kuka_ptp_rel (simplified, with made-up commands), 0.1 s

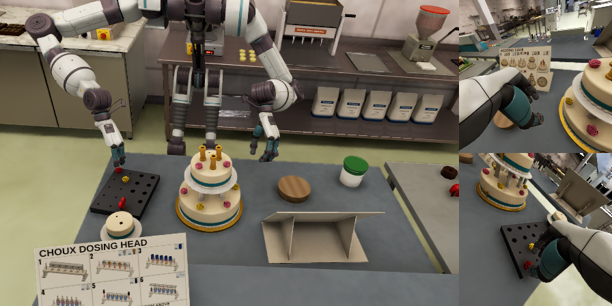R joints 75 68 -84 117 45 -38 32, 592 -251 101, 0 0 -100, 85 53 0, 31, tips 21 32 153, 30 83 155, 5 84 154. L joints 19 37 -3 131 14 -85 70, 593 329 191, 24 -26 -94, -76 -65 -1, 37, tips 22 -29 154, 30 -87 155, 6 -87 154. Torso joints 494. Base. Camera 1684 205 1021, -79 1 -61, -5 100 8

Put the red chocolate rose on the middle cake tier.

R: PTP_REL {A1 -0.73, A2 -0.40, A3 -0.04, A4 -0.71, A5 -0.73, A6 0.59, A7 0.18}
R: GRIP(30.4)
L: GRIP(37.2)
